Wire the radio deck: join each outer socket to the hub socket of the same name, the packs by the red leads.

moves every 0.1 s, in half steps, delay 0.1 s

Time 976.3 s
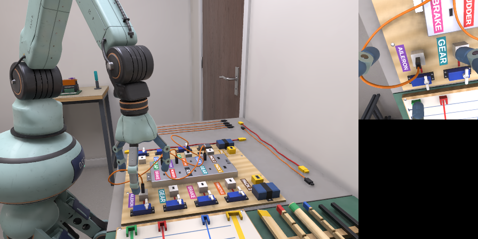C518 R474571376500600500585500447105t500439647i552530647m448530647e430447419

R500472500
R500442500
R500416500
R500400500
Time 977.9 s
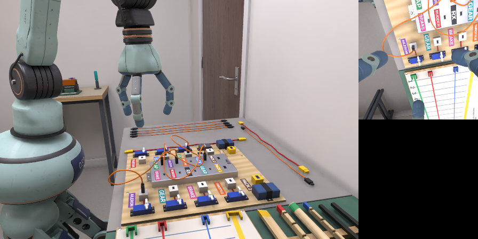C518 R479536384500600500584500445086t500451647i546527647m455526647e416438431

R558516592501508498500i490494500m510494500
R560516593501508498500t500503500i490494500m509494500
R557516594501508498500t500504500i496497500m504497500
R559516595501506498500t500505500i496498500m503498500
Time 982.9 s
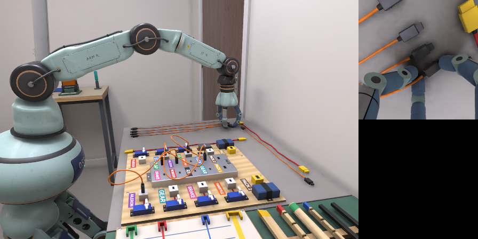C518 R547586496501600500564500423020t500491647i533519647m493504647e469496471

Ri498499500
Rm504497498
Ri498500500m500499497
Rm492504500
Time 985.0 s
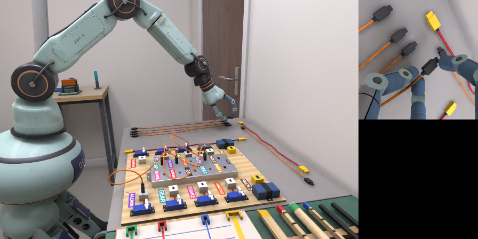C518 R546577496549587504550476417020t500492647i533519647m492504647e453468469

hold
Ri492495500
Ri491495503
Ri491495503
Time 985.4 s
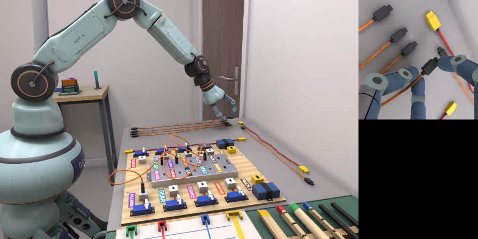C518 R546577496548587504551476417018t500492647i530517647m492504647e454468469

Ri491495502
Ri488493500
Ri487493498
Ri486492497
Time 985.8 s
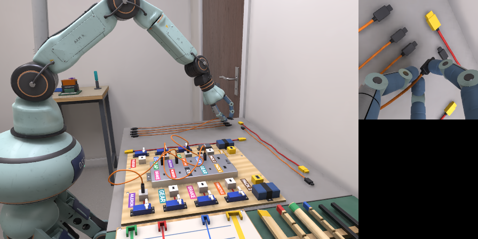C518 R546577496548587504551476417009t500492647i518510650m492504647e454468469

hold
Ri492495497
Ri491495497
Ri495497498
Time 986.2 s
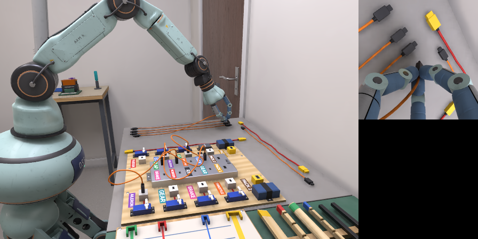C518 R546577496548587504551476417002t500492647i508505647m492504647e454468469

Ri495497497m501500500
Ri495498496m503500499
R501498498499500504500t500502499m504501499
R506498496497502523500i495498496m505501499
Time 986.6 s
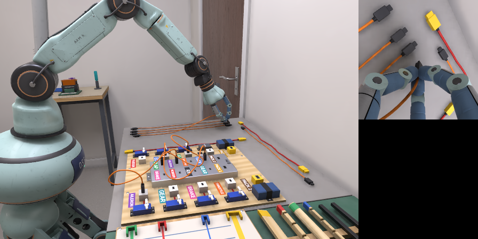C518 R546577496548588504551476417001t500492647i507504647m492504647e454468469

R510498497496502542500t500503499i498499499m506500499
R512498503498500553500i498499499m506500498
R512498503497498557500t500502499
R508506501497498546500t500500499i496498499m502499499
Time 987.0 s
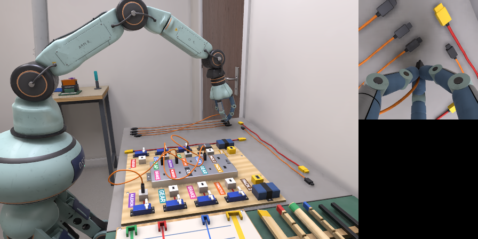C518 R547576496518598501556491417001t500493647i508505647m493505647e460476469

R504516501497500529500t500499500i495497498m500499499
R501520498496500516500i493496497
R501516496491500511500i497499499
R501510496490500509500t500501500i499500499
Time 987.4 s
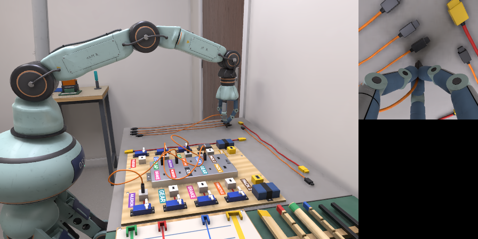C518 R547579496498600498557500418001t500491647i507504647m492504647e468494471

hold
R501504498t500502499i501501499m503501499
R501498498t500502500i501501500m504501499
R501488498t500503499m502500499
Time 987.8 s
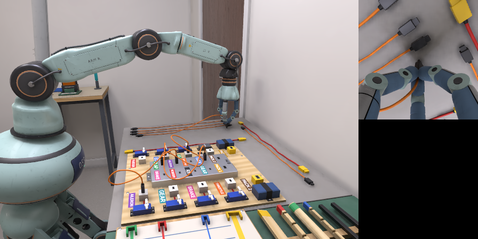C518 R547580495495600495557499418001t500492647i507505646m492504647e470501472

R501478498t500502500m501499500
R500478500t500501500i498498500
Rt500499500i498497500
Ri498498500
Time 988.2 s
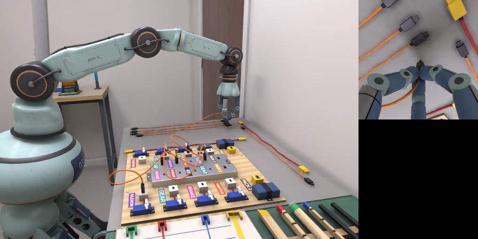C518 R547576495495600495557498418001t500493647i508505647m492505647e469499472

hold
hold
R499494497i500500499
R495472491
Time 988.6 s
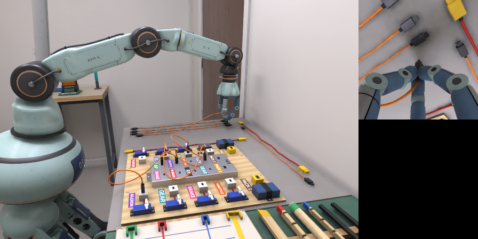C518 R547576495495600495557498418002t500491647i507504647m492504647e469499472

R490444481
R483424463
R474422446500498500500
R466434430500496500500
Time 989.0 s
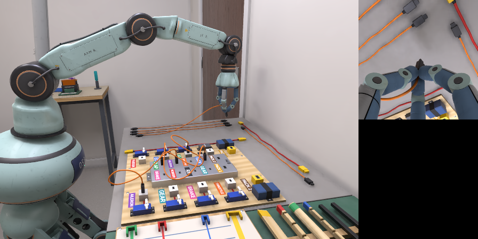C518 R544563489496600495557498418002t500491647i508504647m492504647e466489469

R459450419500496500500
R454472410503496499500
R453490408503496499500
R452498405500496500500
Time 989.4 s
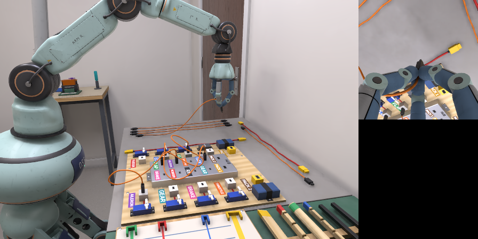C518 R535555471497600496560499420002t500491647i508504647m492504647e457469459

R452498405500496500500
R452498405502496501500
R452500405502496501500
R453500403500496500500
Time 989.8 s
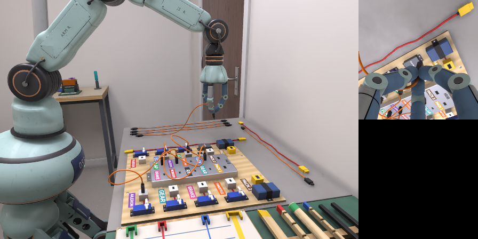C518 R525554451498600497563500422002t500491647i508504647m492504647e449458450

R452500405501496498500
R453500408
R452498405500496500500
R452498405500496500500
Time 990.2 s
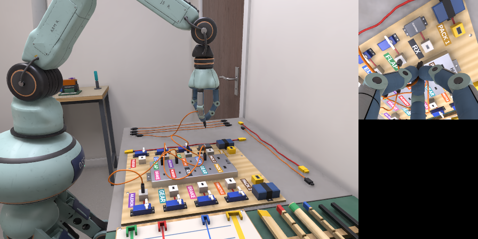C518 R515555430499600498565500424002t500491647i508504647m492504647e442451442

R452502405500496500500
R453510408500496500500
R454520410500496500500
R458538416500496500500
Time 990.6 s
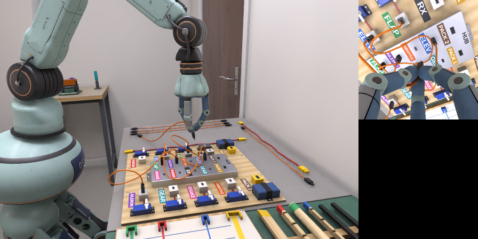C518 R505556409500600499567500426002t500491647i508504647m492504647e436448434

R463556427500496500500
R473562450500498500500
R486556471
R494534489
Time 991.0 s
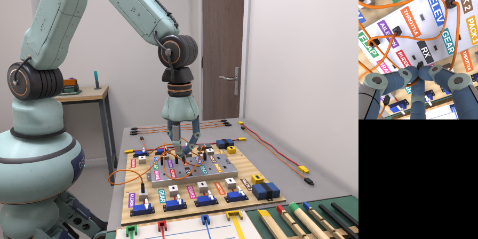C518 R498568396500600500569500427002t500491647i508504647m492504647e438450427

hold
hold
hold
hold
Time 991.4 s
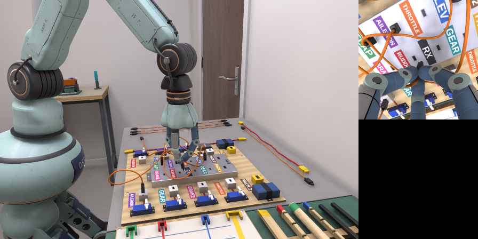C518 R498570395500600500569500427002t500491647i508504647m492504647e439452426

hold
R488500504500486500500
R475502509500472500500
R471502512500468500500
R475500509500472500500
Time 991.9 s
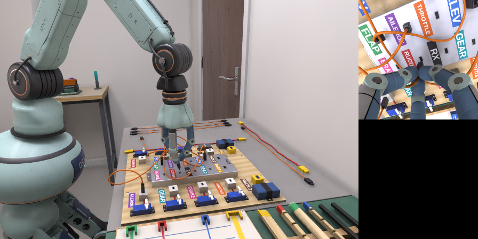C518 R494571396500600500578500437002t500491647i508504647m492504647e438451426

R485500505500484500500
hold
hold
R513506501
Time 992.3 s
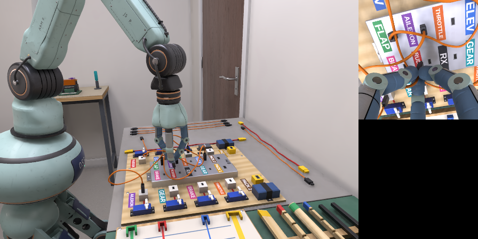C518 R492571397500600500584500445002t500491647i508504647m492504647e436449427

R523512501
R518514499
R506510496
R500506496
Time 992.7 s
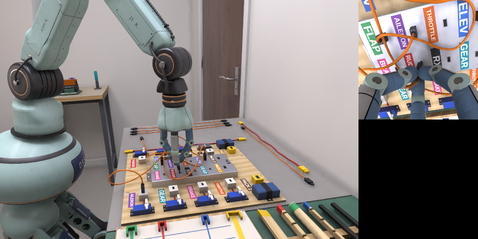C518 R495573397500600500584500445002t500491647i508504647m492504647e439451426

R500506496
R500508496
R499510497i498499500
Ri498500501m503500499
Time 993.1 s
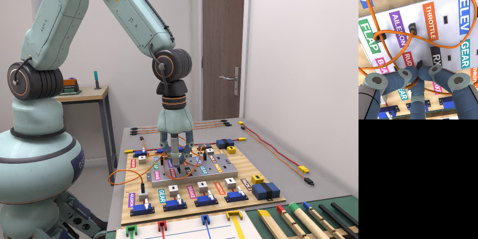C518 R495574396500600500584500445002t500491647i508504646m492504647e439452426

R500508500t500502499m504501498
Rt500503499i497500501m505501498
Rt500504498m506502497
Rt500504499i497499500m504501499
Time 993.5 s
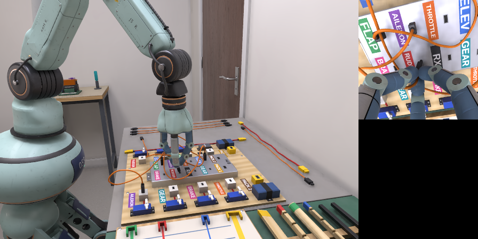C518 R495574396500600500584499445001t500492647i507505648m492504647e440452425

R499506502i497498498m502500499
R498502499
R498498499
R499496497t500499500i500498499m502499500
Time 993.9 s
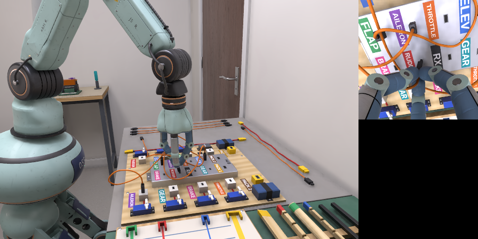C518 R495574395500600500584500445001t500493647i507505648m491505647e439452426

R499498497i500497498
R501504498i500496497
R502506501
R502508501i498497497
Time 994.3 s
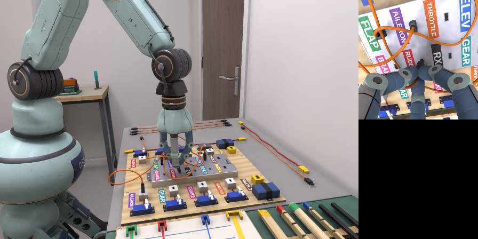C518 R495574395500600500584500445002t500491647i508503646m492504647e439452425

R501508503t500501499i498498499m501500499
Rt500502499i497500501m502500499
Ri496501502m503500498
Rt500503499i495501502m504500498
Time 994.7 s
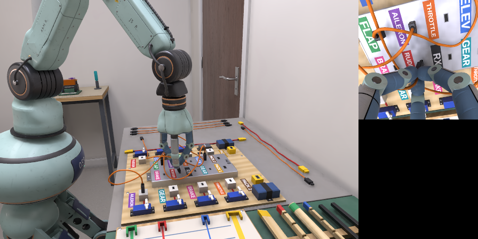C518 R495574395500600500584500445001t500491647i507503645m491504647e440452425

Rt500504499i497503502m506500497
Rt500503499i500504502m505500498
Rt500501500i502504502m504499499
Ri505503502
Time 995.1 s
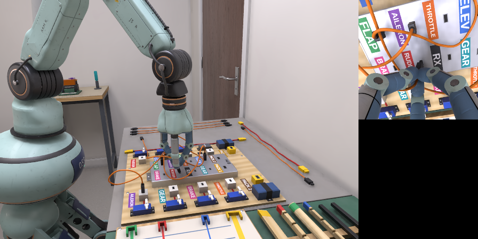C518 R495574395500600500584500445001t500493647i505505647m489505648e440452425

Rt500499500i507501501
Ri507497498m506499498
R504504501502502501500t500498500i502497498m509498497
R509504506502506501500i498498498m511498495
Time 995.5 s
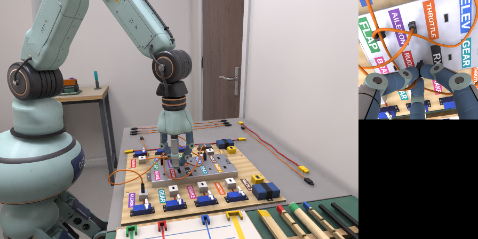C518 R495574395500600500583500445004t500492646i511505647m490504648e440452425

R510504508500508500500i496500500m513498494
R510506508500506500500m513498493
R508508507500516500500t500502500i497500500m498500501
R503508503500532500500t500504500i496500499m494500503
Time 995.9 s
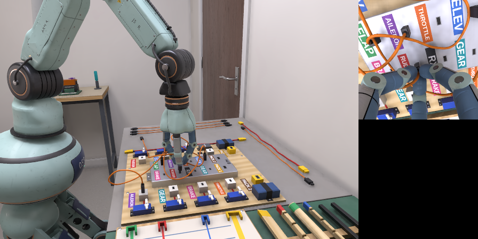C518 R497574397500600500580500440002t500490647i511504648m497504644e441453426

R499508502500516500500t500505499i492500497m489499505
R496510499500482500500t500506499i490499497m488498506
R497510497500460500500t500505498i488497495m490497504
R500510496500456500500i487495494m500499500
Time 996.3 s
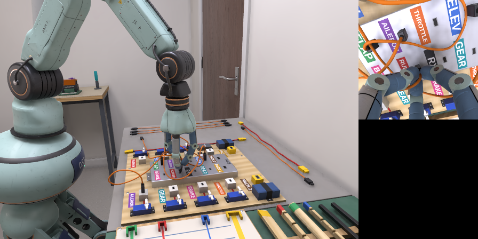C518 R497575397500600500580500440005t500494647i508507648m486503650e441453426

R500512496500480500500
R499516497500510500500
R498520499501522503500
R498522499501518503500t500497500i501495499m506501497
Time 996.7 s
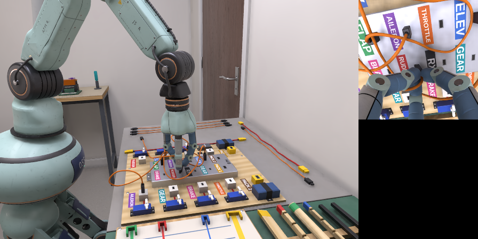C518 R497575397501600500584499446003t500495646i506508647m487503649e441453425

R496526499t500493502i502491499
R496526499t500491502i502487498m506501497
Rt500490504i500483497m508502496
R500508500i494484495m509502496
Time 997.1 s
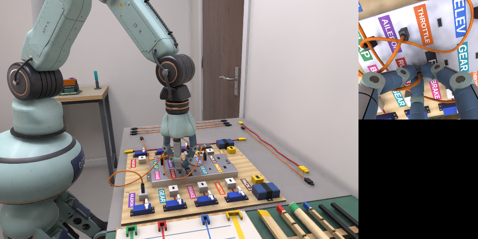C518 R497578396500600500581500442007t500486648i512503648m492504647e442454425

R500490500500502500500t500505500i488490494m506501498
R499478502
R499472502
R500474500t500515493i494510498m495498502
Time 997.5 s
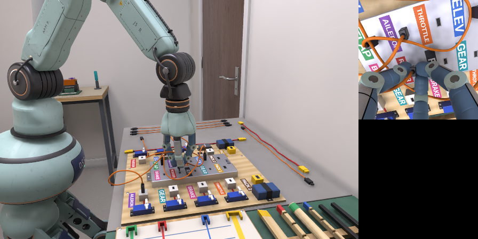C518 R497575397500600500581500441007t500483650i511498648m498506644e441454425

R501478498t500523488i491514496
R500480500t500528483i491515496m495498502
R500486500t500527482i490509495m496493501
Rt500523484i494496496m499485498
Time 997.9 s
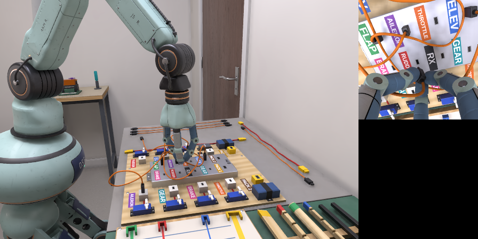C518 R497570397500600500581500441008t500497644i504517646m490511649e439451426

Rt500511493i498479497m505482494
Rt500484510i503482502m505501498
Rt500469514i498479500
Rt500464513i497478498
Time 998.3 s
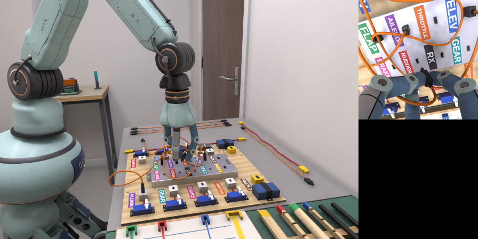C518 R497570397500600500581500441005t500499643i508517649m488496647e439451426

Rt500481507i494477494
Rt500505499i499489497
Rt500517495i501502500
Rt500516495i503509502
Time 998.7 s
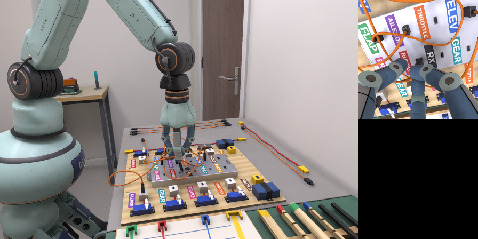C518 R497570397500600500581500441009t500479652i504494644m493504647e439451426

Rt500510496i503509502
hold
hold
R500498500
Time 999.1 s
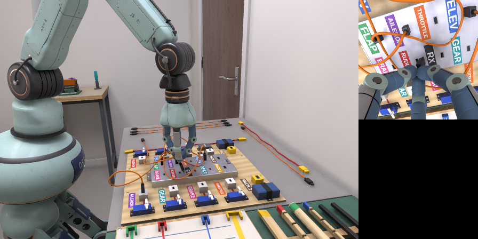C518 R497570397500600500581500441002t500490648i507503647m493505647e439451426

R500490500
R500482500
R500478500
R500478500
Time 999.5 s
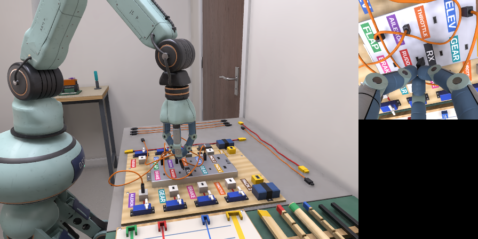C518 R497567397500600500581500441002t500490648i507504647m493505647e438450427

R500488500
R500496500
hold
hold
R504470506
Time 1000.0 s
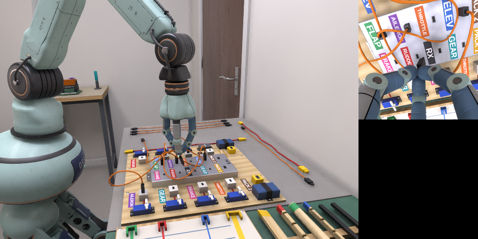C518 R497565397500600500581500441002t500490648i507504647m493505647e436449427

R510442517
R526440547
R543456575
R553474593
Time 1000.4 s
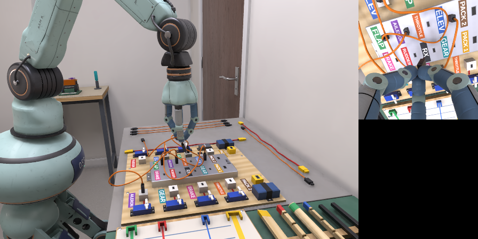C518 R499556401500600500581500441002t500490648i507504647m493505647e433446431

R556488598
R554496595
R553500594
R556500596501498498500
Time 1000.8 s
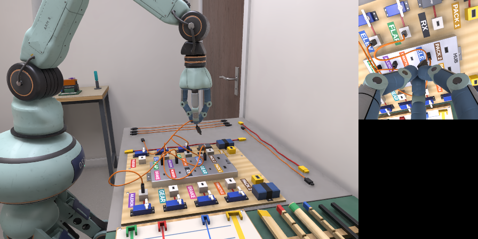C518 R511552422500600500581500441002t500490648i507504647m493505647e437448438

R556502598
R556502598
R554500595
R554500595
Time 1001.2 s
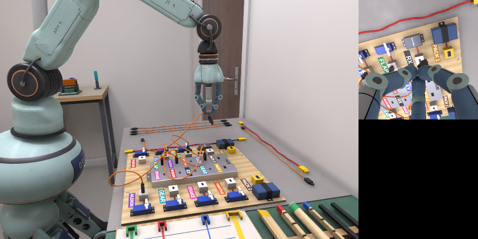C518 R522552443500600499581500442002t500490648i508504647m493505647e444453445

R554502597
R554504597
R553506594
R550524589
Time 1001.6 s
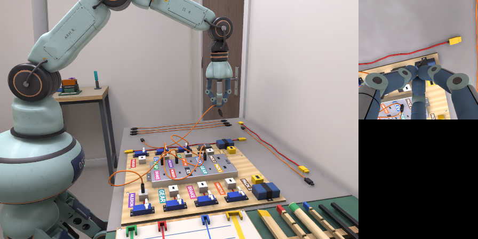C518 R534552465500600499581500442002t500490648i508504647m493505647e453463454

R547546581
R540568572
R533580557
R523580539
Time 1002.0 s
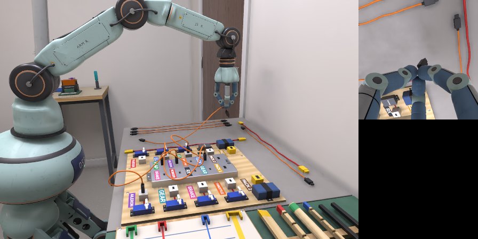C518 R544561483500600500581500442002t500490648i508504647m493505647e462478463

R513568522
R504538510
R501512503
hold
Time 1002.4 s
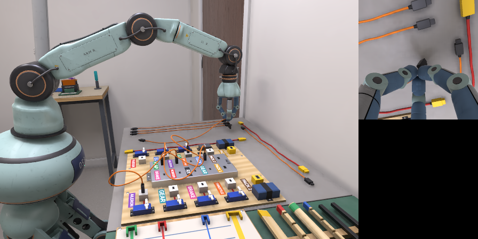C518 R547575489500600500581500442002t500490648i508504647m493505647e467489467

hold
hold
hold
hold
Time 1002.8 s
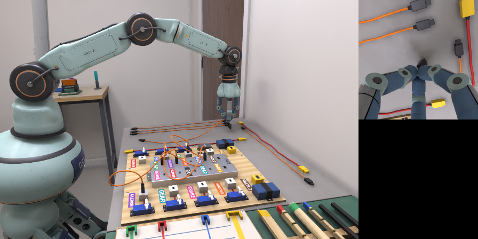C518 R547575489500600500581500442002t500490648i508504647m493505647e467489467

Ri509506500
hold
Ri509506499
Ri510506499
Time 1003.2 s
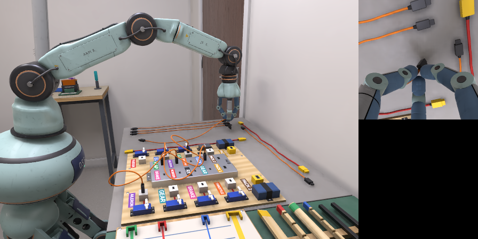C518 R547575489500600500581500442006t500490648i513507647m493505647e467489467

Ri512507500
Ri513508501
Ri512507501
hold
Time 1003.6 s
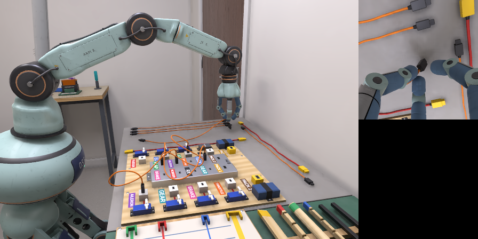C518 R547575489500600500581500442015t500490648i525514646m493505647e467489467

hold
hold
hold
R498510499
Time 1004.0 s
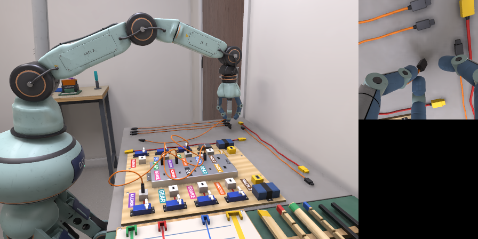C518 R547575489500600500581500442021t500490648i532519647m493505647e467489467

R494518498
R489518496
R486514492
R484514491
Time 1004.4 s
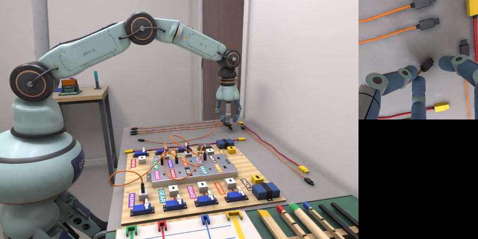C518 R546578488500600500581500442021t500491648i532519647m493505647e467488466

R487514495
R489516496
R491516496
R494510498
